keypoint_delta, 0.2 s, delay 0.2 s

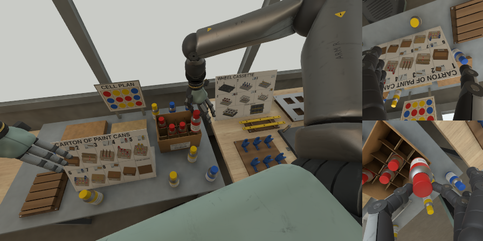R 76 498 434, 11 99 -8, 83 -13 -55, 28, tips 0 -24 144, 23 78 145, 0 22 146, -23 80 145. L -449 428 172, 1 100 -1, -98 1 18, 126, tips 0 76 145, 23 -74 147, 0 -74 147, -23 -74 147. Base. Camera 803, 0 79 61, 100 0 0

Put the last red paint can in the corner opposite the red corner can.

R498569501512497492488501508t500512496i500500500m500482494r500500500 L500500501 B500500500
